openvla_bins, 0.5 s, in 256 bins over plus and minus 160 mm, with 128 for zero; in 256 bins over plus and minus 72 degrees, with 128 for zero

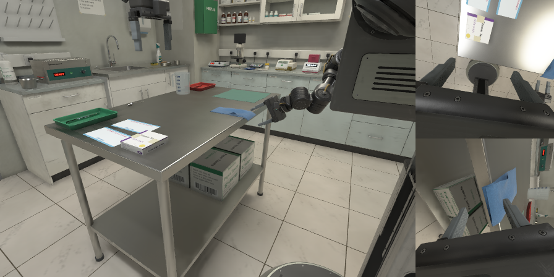R 236 -104 1038, -71 30 63, -45 -89 -8, 70. L -159 -274 646, 0 91 40, 54 -34 77, 110. Camera 1191, 0 -91 -40

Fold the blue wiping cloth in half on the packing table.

105 122 143 127 127 128 69 128 128 128 128 128 128 255
